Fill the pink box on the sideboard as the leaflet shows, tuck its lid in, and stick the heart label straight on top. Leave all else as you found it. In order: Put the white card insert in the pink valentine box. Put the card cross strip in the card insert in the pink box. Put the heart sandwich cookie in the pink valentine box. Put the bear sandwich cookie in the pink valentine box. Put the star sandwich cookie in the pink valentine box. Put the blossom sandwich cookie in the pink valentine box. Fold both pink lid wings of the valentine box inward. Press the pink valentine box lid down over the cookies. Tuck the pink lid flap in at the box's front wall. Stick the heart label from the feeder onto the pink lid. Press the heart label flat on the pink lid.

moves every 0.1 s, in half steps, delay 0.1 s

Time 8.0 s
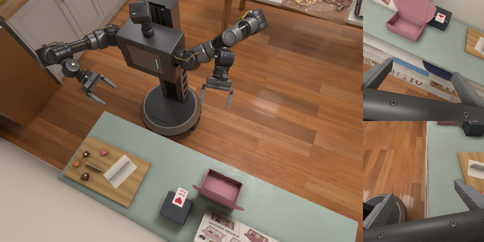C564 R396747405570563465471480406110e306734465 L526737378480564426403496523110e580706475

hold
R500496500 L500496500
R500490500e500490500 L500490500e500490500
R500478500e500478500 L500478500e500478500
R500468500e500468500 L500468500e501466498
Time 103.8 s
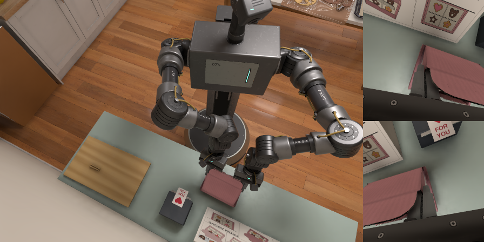C564 R516767306478587457414504551001e484669337 L551768289478587457408496539001e622682313

R501530512477494516500e599518511 L506526512472506507500
R500522509485494513500 L504518506480506504500
R500514504495496506500 L501512503
L498506499
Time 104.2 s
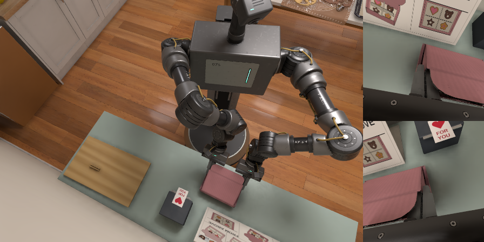C564 R517772309470574440412502547001e505673339 L553773291469574440410498544001e625690312

L498504499501500498500
hold
hold
hold
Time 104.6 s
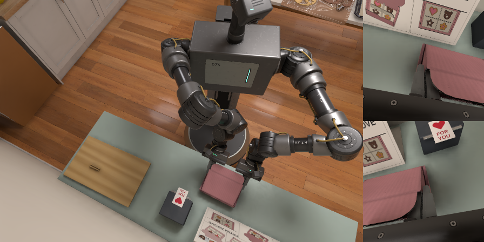C564 R517772309470573439412502547001e505673339 L553773291469574440410499544001e626691312

R498506499503500499512 L498502499
hold
hold
hold
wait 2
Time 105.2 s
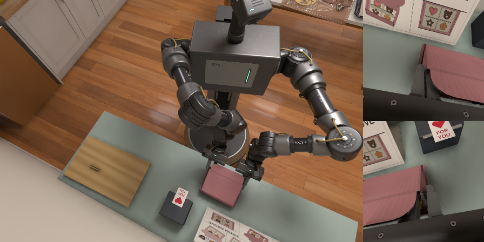C564 R517773309470574440412502547013e505673339 L552773291469574440410499544001e625690312

R504492511
R510478527
R513472533
R512472530
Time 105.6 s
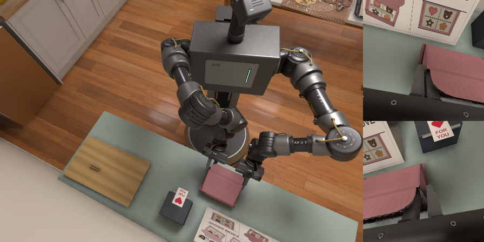C564 R518771311470574440412502547013e506672340 L552773291470574440410499544001e625690312

R495480524e511470514
R471488524e503470512
R453488511e485466508
R449476487e459464503
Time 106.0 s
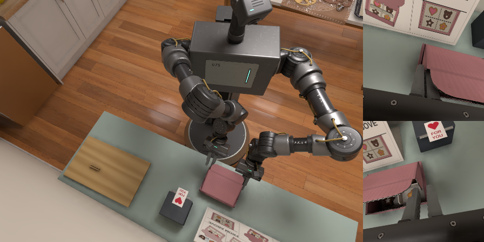C564 R516766318470574440411502546013e507664343 L552773291469574440410499544001e625690312

R458470467502494496500e427464496 L500504500500500500500
R471472458502484490500e395468492 L502508501496500503500
R484478455503476484517e375476494 L503512504491500505500
R492484456505472480500 L502516505486500507500
